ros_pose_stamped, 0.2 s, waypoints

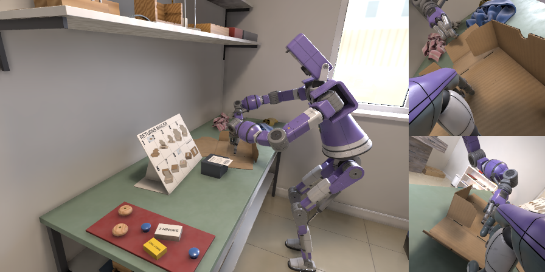R 520 -252 857, -6 30 -95, -10 95 31, 29, tips 17 17 106, 16 78 107, 6 44 74, -10 40 66. L 528 15 813, 1 -2 -100, -9 100 -2, 73, tips 14 15 122, 15 -102 124, 6 -44 75, -10 -40 66. Base. Camera 431 1452 1410, 20 -92 -34, -98 -22 2
right_pose: {position: {x: 0.5198, y: -0.2516, z: 0.8571}, orientation: {x: 0.053, y: -0.986, z: -0.154, w: 0.023}}
right_gripper: {position: 0.0289}
right_thumb: {thumb_x: 0.0171, thumb_y: 0.0169, thumb_z: 0.1065}
right_index: {index_x: 0.0159, index_y: 0.0781, index_z: 0.1072}
right_middle: {middle_x: 0.0060, middle_y: 0.0435, middle_z: 0.0743}
right_ring: {ring_x: -0.0101, ring_y: 0.0401, ring_z: 0.0657}
left_pose: {position: {x: 0.5277, y: 0.0153, z: 0.8126}, orientation: {x: -0.045, y: 0.999, z: -0.010, w: 0.005}}
left_gripper: {position: 0.0726}
left_thumb: {thumb_x: 0.0144, thumb_y: 0.0146, thumb_z: 0.1221}
left_index: {index_x: 0.0150, index_y: -0.1022, index_z: 0.1244}
left_middle: {middle_x: 0.0061, middle_y: -0.0440, middle_z: 0.0746}
left_ring: {ring_x: -0.0098, ring_y: -0.0402, ring_z: 0.0659}
base: {forward: 0.0000, left: 0.0000, turn_left: 0.000}

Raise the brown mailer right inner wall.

right_pose: {position: {x: 0.5226, y: -0.2296, z: 0.8654}, orientation: {x: 0.018, y: -0.995, z: -0.102, w: 0.006}}
right_gripper: {position: 0.0270}
right_thumb: {thumb_x: 0.0156, thumb_y: 0.0182, thumb_z: 0.1054}
right_index: {index_x: 0.0159, index_y: 0.0782, index_z: 0.1072}
right_middle: {middle_x: 0.0060, middle_y: 0.0435, middle_z: 0.0737}
right_ring: {ring_x: -0.0101, ring_y: 0.0398, ring_z: 0.0649}
left_pose: {position: {x: 0.5251, y: 0.0181, z: 0.7926}, orientation: {x: -0.042, y: 0.999, z: 0.000, w: -0.001}}
left_gripper: {position: 0.0574}
left_thumb: {thumb_x: 0.0146, thumb_y: 0.0001, thumb_z: 0.1259}
left_index: {index_x: 0.0169, index_y: -0.0912, index_z: 0.1271}
left_ring: {ring_x: -0.0098, ring_y: -0.0402, ring_z: 0.0658}
base: {forward: 0.0001, left: -0.0002, turn_left: 0.000}
